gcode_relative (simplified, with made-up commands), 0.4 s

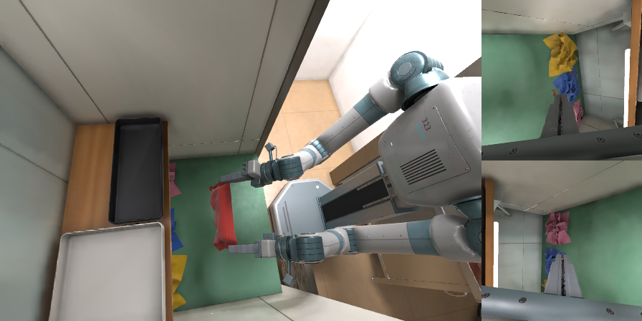R 657 -70 1017, 75 -13 -64, -64 11 -76, 3. L 656 174 1017, 76 -12 -64, 64 -3 77, 3. Base. Camera 734 207 1850, -16 -38 -91, -98 14 12

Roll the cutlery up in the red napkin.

T1 G91 G1 X0.0 Y0.0 Z0.0 A0.0 B0.0 C0.0 S3.9
T2 G91 G1 X0.0 Y0.0 Z0.0 A0.0 B0.0 C0.0 S4.4
M100 (base) -3.6 4.2 0.0
